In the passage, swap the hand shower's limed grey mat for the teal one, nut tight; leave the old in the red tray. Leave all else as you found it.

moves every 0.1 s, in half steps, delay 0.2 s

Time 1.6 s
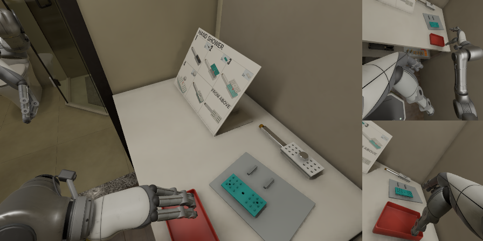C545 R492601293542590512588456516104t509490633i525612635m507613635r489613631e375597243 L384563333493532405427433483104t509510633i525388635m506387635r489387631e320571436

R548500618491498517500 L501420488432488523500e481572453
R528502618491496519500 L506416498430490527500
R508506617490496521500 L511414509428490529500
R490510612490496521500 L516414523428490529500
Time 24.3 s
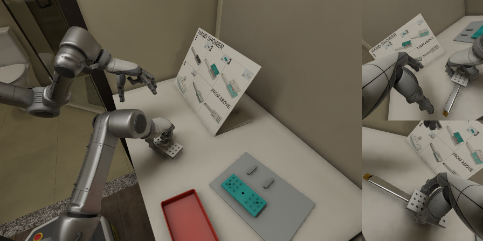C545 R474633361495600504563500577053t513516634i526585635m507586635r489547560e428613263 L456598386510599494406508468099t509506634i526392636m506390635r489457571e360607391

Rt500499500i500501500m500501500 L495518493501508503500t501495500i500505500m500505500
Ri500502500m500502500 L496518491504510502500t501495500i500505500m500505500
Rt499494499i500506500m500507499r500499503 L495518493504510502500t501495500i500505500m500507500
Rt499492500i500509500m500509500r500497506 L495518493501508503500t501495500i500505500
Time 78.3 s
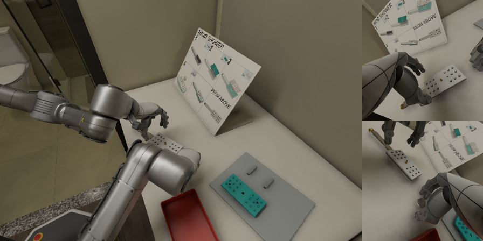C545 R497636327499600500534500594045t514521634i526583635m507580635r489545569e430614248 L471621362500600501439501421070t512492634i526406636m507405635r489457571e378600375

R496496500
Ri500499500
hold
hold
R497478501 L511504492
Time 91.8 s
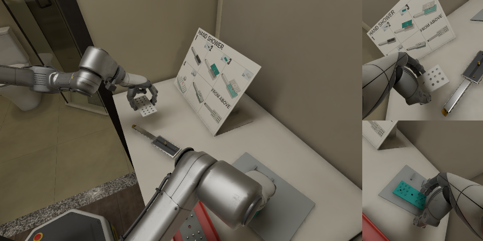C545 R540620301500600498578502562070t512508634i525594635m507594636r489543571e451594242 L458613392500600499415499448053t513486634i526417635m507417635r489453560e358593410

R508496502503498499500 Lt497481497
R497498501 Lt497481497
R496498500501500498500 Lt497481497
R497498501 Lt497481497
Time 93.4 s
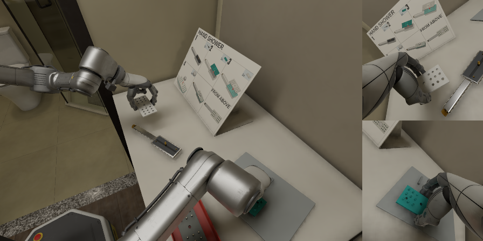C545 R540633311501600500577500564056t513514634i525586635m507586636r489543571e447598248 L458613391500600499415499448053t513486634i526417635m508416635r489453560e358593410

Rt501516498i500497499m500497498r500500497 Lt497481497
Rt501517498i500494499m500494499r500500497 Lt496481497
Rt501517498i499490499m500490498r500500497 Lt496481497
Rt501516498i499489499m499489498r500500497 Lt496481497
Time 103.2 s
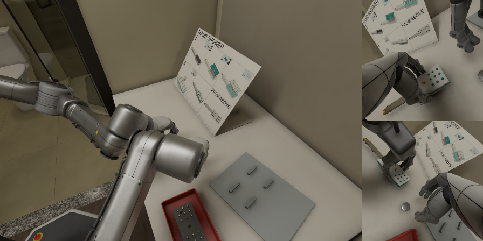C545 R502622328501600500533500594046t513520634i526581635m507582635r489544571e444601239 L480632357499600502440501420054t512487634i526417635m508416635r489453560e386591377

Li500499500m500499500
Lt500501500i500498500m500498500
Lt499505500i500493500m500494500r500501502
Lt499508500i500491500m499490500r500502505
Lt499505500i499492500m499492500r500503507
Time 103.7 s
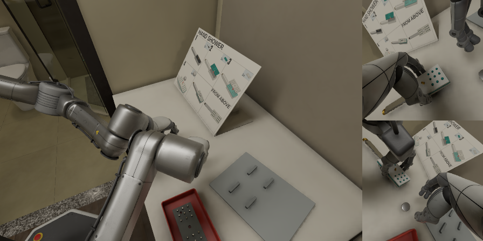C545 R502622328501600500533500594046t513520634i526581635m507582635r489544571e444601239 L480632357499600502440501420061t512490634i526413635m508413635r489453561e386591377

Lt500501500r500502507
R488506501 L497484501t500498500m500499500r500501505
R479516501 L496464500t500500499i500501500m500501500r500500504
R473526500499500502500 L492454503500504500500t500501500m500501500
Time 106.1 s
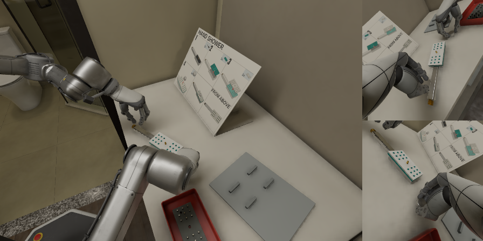C545 R496635328500600500533500594020t516533634i526568635m507568635r489544565e437607237 L451622378500600500400500503008t516463634i526439635m507439636r489456571e349584422

R498498499t500508498r500501497 Lt500497499i500502499m500502499
Rt500508498 Lt500501500i500501500m500501500
R498484499t500508498r500501499 L498510499t499500500m500501500
R498466499t500508498r500501499 L499526497t500495499i499502500m500502499r500500499
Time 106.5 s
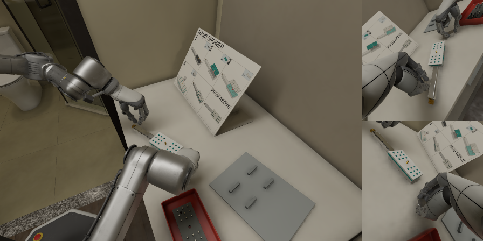C545 R496636328500600500533500594020t516533634i526568635m507568635r489545561e437607237 L451622378500600500400500503002t517459634i526441635m507441635r489456571e349584422

R496452503t500508498 L499534497501502498500t501489496i499505498m500505497r500500497
R495444506t500508498 L498532499t500500501i500499500m500499500r500500501
R485450521500498500500t500508498 L498526499
R474460543500494500500t500508498 L498520499t499504502r500500502
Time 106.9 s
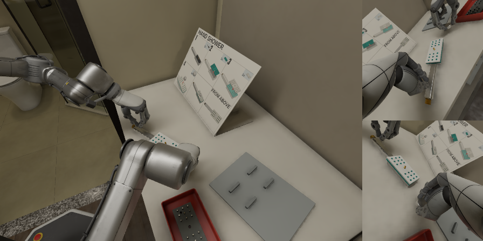C545 R496625329500600500533500594020t516533634i526568635m507568635r489546560e440605238 L452629378500600500400500503000t518456633i525442635m507443634r489457570e348587420

R461476563500490500500t500508498 L498518499
R451486578500486500500t500508498 L497518501
R449492584500486500500t500508498 L497516501
R452494581500488500500t500508498 L497516501
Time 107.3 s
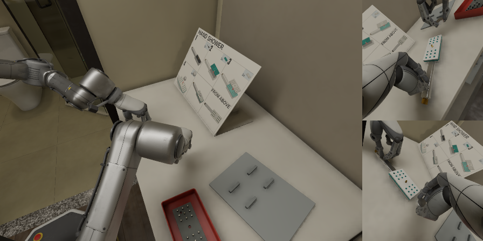C545 R488621341500600500526500597020t516533634i526568635m507568635r489546560e442603247 L452631378501600500400501504002t517459634i526440635m507441635r489456571e347589419

R462500566500490500500t500508498
R474506547500492500500t500508498 Lt500501500
R485514526t500508498
R493520510t500508498e486510511
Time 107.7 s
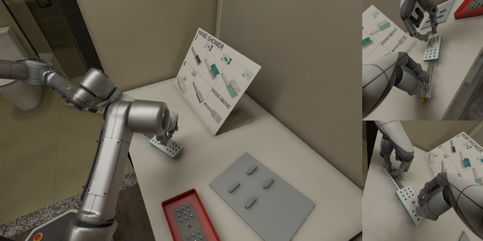C545 R480621355500600499518501598020t516533634i526568635m507568635r489546560e442602258 L452631378500600500400500504002t517458634i526441635m507441635r489456571e348589419

R497518501502500501500t500508498
Rt500508498
R501502498t499508498
Rt499508498 Lt500501501
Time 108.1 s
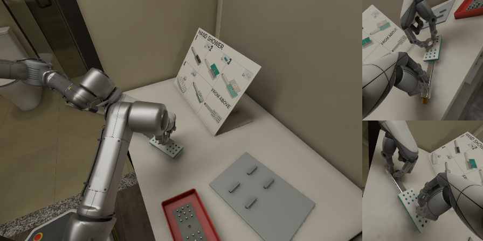C545 R479624357500600500518500598020t516533634i526568635m507568635r489546560e440604259 L452631378500600500400500504002t517459634i525441635m507441635r489456571e348589419

Rt499508498
Rt499508498
Rt499508498
R503498499t499508498
Rt499508498
Rt499508498
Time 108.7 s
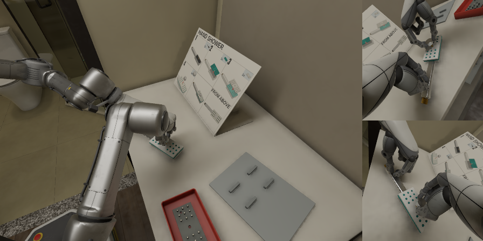C545 R479625357500600500518500598020t516532634i526568635m507568635r489546560e440604259 L452631378500600500400500504002t517458634i526440635m507441635r489456571e348589419

Rt499508498m499497499
Rt499508498
Rt499508498 Lt500502501
R498500499t499508498m500497499
R496502498t499508498
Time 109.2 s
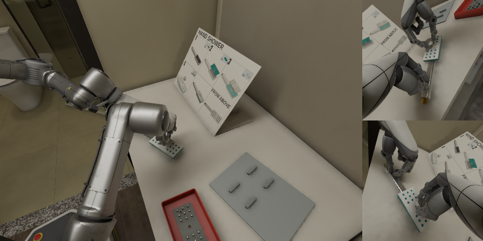C545 R479624357500600500518500598020t516533634i526568635m506568635r489546560e440604259 L452631378500600500400500504002t517458634i526440635m507441635r489456571e348589419

R496504498t499508498
R498506499t499508498
R500508500t499508498
R500510500t499508498
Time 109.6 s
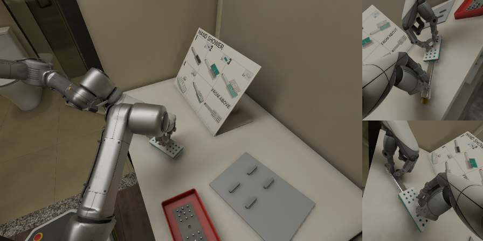C545 R479625357500600500518500598020t516533634i526568635m506568635r489546560e440604258 L452631378500600500400500504002t517458635i526440635m507441635r489456571e348589419

R500508500t499508498
R500506500500504500500t499508498 Lt500502500
R500504500500518500500t498508498
R500502500500536500500t498508498
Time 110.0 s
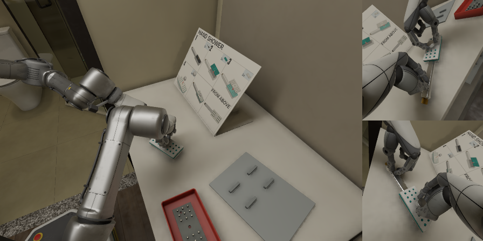C545 R479627357500600500518500598020t516533634i526568635m506568635r489546560e439605258 L452631378500600500400500504002t517458635i526440635m507441635r489456571e348589419

R498500499500556500500t499509497i500495498
R497500501498568499500t499511497i499494498m500496499
R499500502498572499500t499512497i499493498m500495499
R499500502499570497500t499512497e477510531
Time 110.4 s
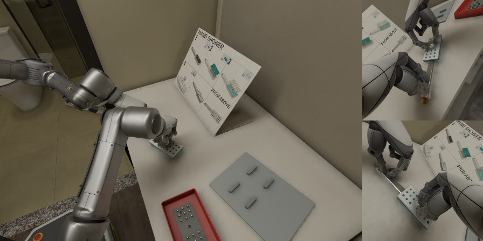C545 R479628356499600500549500587019t516533633i526568635m506568635r489546560e432611262 L452631378500600500400500504002t517459634i526440635m507441635r489456571e348589419

R497500501499556497500t499512497m500495498e495500520
R498500499498538499500t499512497e501496516
R500500500498520499500t499512497
Rt498512497
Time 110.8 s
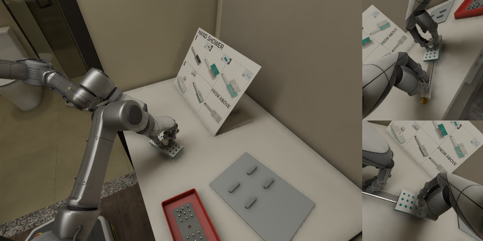C545 R479628357500600500582500557019t516533634i526568635m506568635r489546560e428612267 L452631378500600500400500504002t517459634i526440635m507441635r489456571e348589419

R500500500500500500500t498509498i499495499m500497499
Rt498508498
Rt499505498i499497499m500498499 Lt500502501
Rt500502500i500499500m500499500
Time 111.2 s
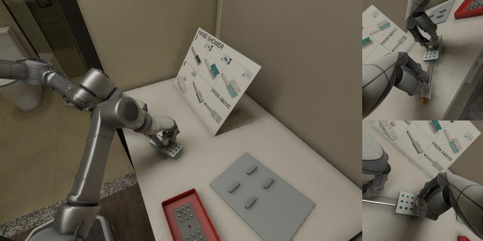C545 R479628357500600500585500552019t516532634i526568635m506568635r489546560e428612268 L452631378500600500400500504002t517459634i526440635m507441635r489456571e348589419

R500500500500502500500t500501500i500501500m500501500
R498500499500504500500t500499500
R498500499500500500500i500501500m500501500
R500498500500488500500t500499500i500501500m500501500
R500496500500472500500t499497500i500504500m500504500
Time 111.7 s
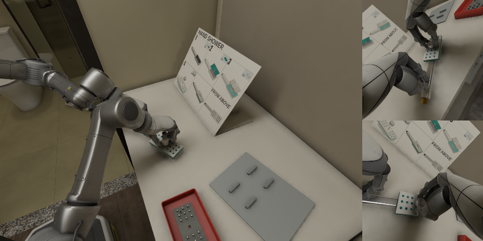C545 R479628357500600500586500552023t515531634i526569636m506569635r489546560e428612268 L452631378500600500400500504002t517458634i526440635m507441635r489456571e348589419

R501496498500452500500t499493500i500508500m500509500r500498504
R501498498500436500500i500508500r500499506 Lt499503501
R501500498501420503500r500499507
R501498498501408503500t500498500r500499506
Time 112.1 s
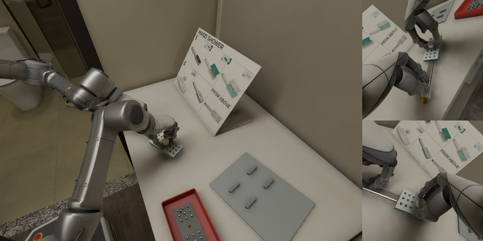C545 R479627357501600499564500577036t514525634i526576636m506577635r489545563e434609262 L452631378500600500400500504002t517458634i526440635m507441635r489456571e348589419

R503496499502404501500r500499505
R503498499503404504500
R500498500503406504500
R500496500501406503500r500500501
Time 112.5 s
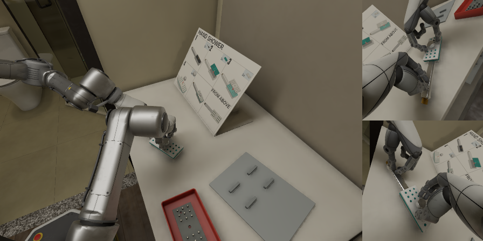C545 R479628357501600499499501600039t514523634i526578636m506579635r489544570e447598255 L452631378500600500400500504002t517459634i526440635m507441635r489456571e348589419

R500496500501404503500
R500494500501404503500
R499496502501404503500
R499496502499408502500t500502500i500497500m500498500
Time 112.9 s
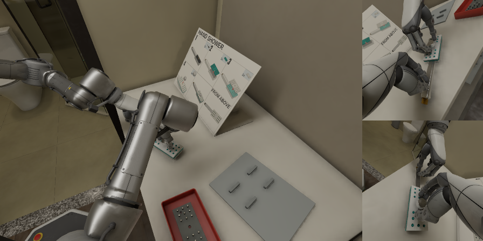C545 R479628356501600500427501568039t514523634i526578636m506579635r489544571e457583264 L452631378500600500400500504002t517459634i526440635m507441635r489456571e348589419

R499496502499420502500t501505500i500493500m500494500
R500496500499438502500t501509500i500490500m500491500
R498496499497466501500t502509500i499494500m500495500
Rt501503500i499495500m500495500
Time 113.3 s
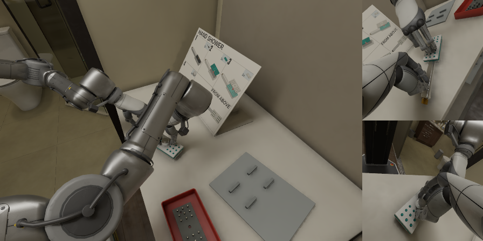C545 R479627357500600501403500525029t515528634i526572636m506573635r489544571e457572282 L452631378500600500400500504002t517459634i526440635m507441635r489456571e348589419

Rt500500499i500498500m500499500
R498498499500500500500t500504499i500497499m500498499r500500499
R498500499500504500500t501510497i499495498m500496498r500500497
R498500499500522500500t501514497i499494498m500495498
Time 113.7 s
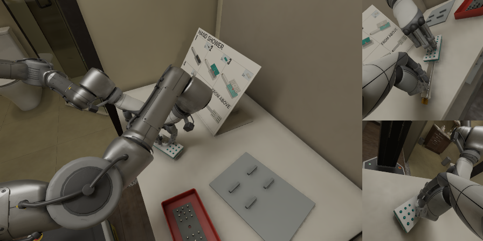C545 R479627357500600500402500520023t515530634i526568636m506569635r489544571e457570284 L452631378500600500400500504002t517459634i526440635m507441635r489456571e348589419

R500500500500544500500t501513496r500500497
R499500497501570498500t501513497i499494499m500496499r500500497
R499498497501590498500t501513496i499493498m500495498r500500497
R498498499502596501500t501512497r500500497
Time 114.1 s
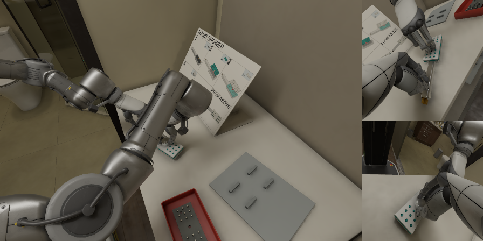C545 R479627357500600499413501550019t516532633i526567635m506567634r489544567e458577274 L452631378500600500400500504002t517459634i526440635m507441635r489456571e348589419

R498500499502598501500t501512497m500495498r500501497
R498500499503598499500t500512497r500501497e466568435
R498500499503598499500t500513497r500501497
R497500501501598498500t500512497
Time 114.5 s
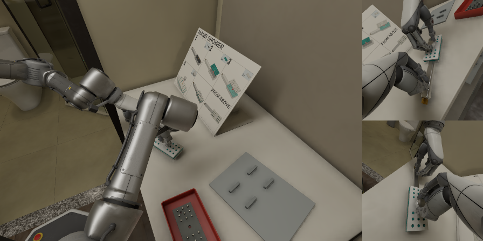C545 R479627357500600499469501595019t516532634i526567635m507567634r489545563e453590257 L452631378500600500400500504002t517459634i526440635m507441635r489456571e348589419

R497500501501598498500t500512497r500501498e441566501
R497500501501598498500t500512497
R497500501499598497500t500512497r500501499
R497500501499598497500t500512497
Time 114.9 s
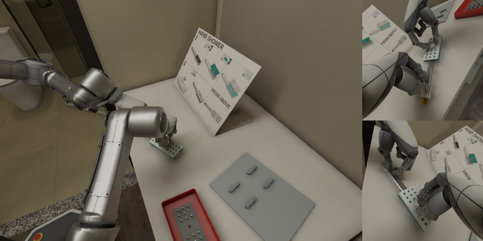C545 R479627357499600500541501591019t516532634i526567635m507567634r489546560e441604255 L452631378500600500400500504002t517459634i526440635m507441635r489456571e348589419

R497500501499598497500t500512496
R497500501497598496500t500512496e467506570
R497500501496592498500t500512497e508478555
R499498502497572496500t500512497e527466540
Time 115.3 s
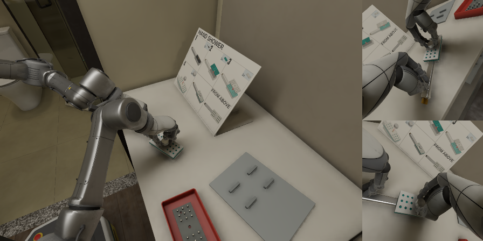C545 R479627356499600501592501540019t516532633i526567635m507568634r489546560e430610268 L452631378500600500400500504002t517459634i526440635m507441635r489456571e348589419

R500498500497548496500t500508498i499495499m500496499
R500498500498524499500t500502500i500499500m500499500
R500498500497510501500t500500499i500501500m500501500
hold
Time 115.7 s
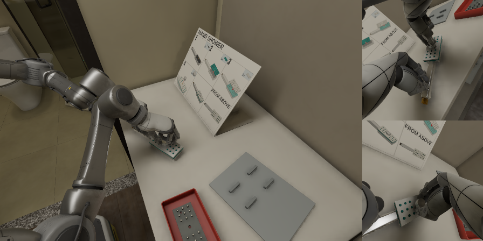C545 R479627357500600500600500502020t515532634i526568636m507568635r489546560e433606275 L452631378500600500400500504002t517459634i526440635m507441635r489456571e348589419

R498500499500492500500t500500499i500501500m500501500e511496492
R498500499500464500500t500499500i500501500m500501500e523496463
R501498498500436500500t499496501i500504500m500504500
R501498498500412500500t499492501i500509500m500509500r500498504
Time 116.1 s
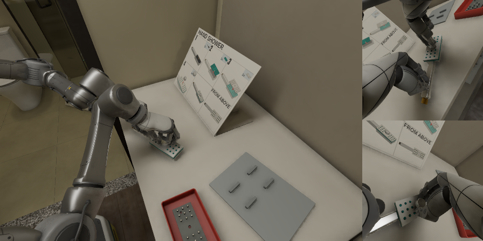C545 R479627357500600499599500512023t515531633i526569636m507570635r489546560e435606272 L452631378500600500400500504002t517458634i526440635m507441635r489456571e348589419

R501500498502398501500i499509500r500499506
R501500498501394503500t499496500i499505500m500505500r500499507e558458417 Lt499504502
R501498498501394503500r500499506
R501498498503394504500r500499505
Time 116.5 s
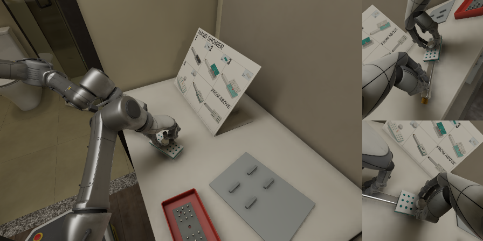C545 R479627357501600498559501581039t514523634i525578636m507579635r489545567e445600255 L452631378501600500400501504002t517458635i526440635m507441635r489456571e348589419

R501498498503394504500
R501498498503396504500
R503496499503396504500e542430532 Lt499504500
R503496499503394504500
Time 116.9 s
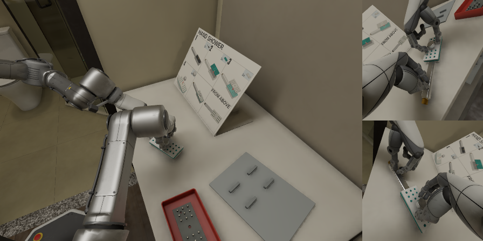C545 R479628356501600498484502599039t514523634i525578636m507579635r489544571e457585249 L452631378500600500400500504002t517459635i526440635m507441635r489456571e348589419

R499496502501394503500
R499496502501394503500r500499501
R499496502498398504500t500502500i500497500m500498500
R497496501498410504500t501505500i500493500m500494500
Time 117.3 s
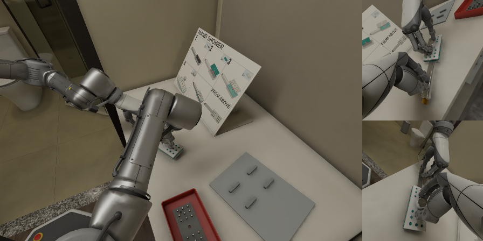C545 R479628356501600500424501566039t514523634i525578636m507579635r489544571e462573265 L452631378500600500400500504003t517459634i526440635m507441635r489456571e348589419

R497496501499430502500t501508500i500490500m500491500
R498496499498462499500t502510500i500494499m500490500
Rt500503500i500495499m500495500 Lt499503501
Rt500499500i500499500m500501500
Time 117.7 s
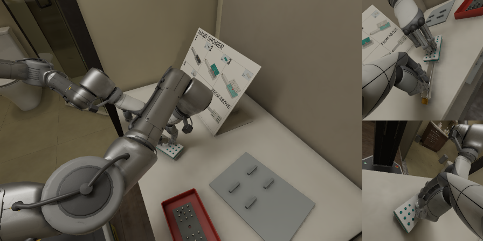C545 R479627357500600501402500521023t515530634i525569636m507570635r489543572e460566282 L452631378500600500400500504002t517459634i526440635m507441635r489456571e348589419

Rt500504499i500496500m500499499r500501499
R498500499t501510497i499494499m500496498r500500497
Rt501510497i499494498r500500497
R496500498t500506498i499497498m500498499r500500497
R496500498t500507498i499496498m500498499r500500497
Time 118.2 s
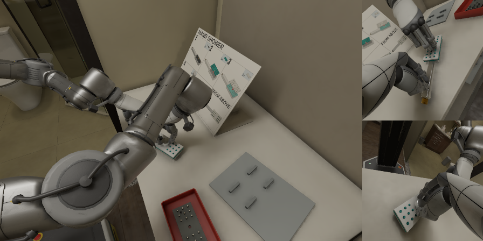C545 R479627357500600500402500520020t515531634i525567635m507568635r489543569e460566283 L452631378500600500400500504002t517459634i526440635m507441635r489456571e348589419

R498500499t500508498i500497499r500500497
Rt500509499r500500497
Rt500508499r500501497
Rt500509498i499496499m500497499r500501497
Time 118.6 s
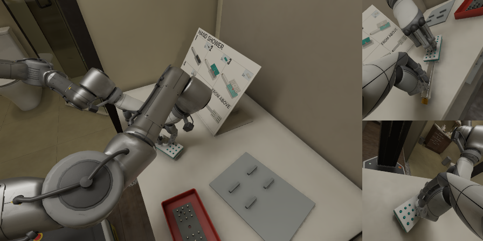C545 R479627357500600500402500520021t515531634i526567635m507568634r489543565e460566283 L452631378500600500400500504002t517459634i526440635m507441635r489456571e348589419

R498500499500512500500t500510497i499495499r500501497
R498500499500532500500t500510497m500496499
R498500499500558500500t500510497r500501498
R498500499500582500500t501512497
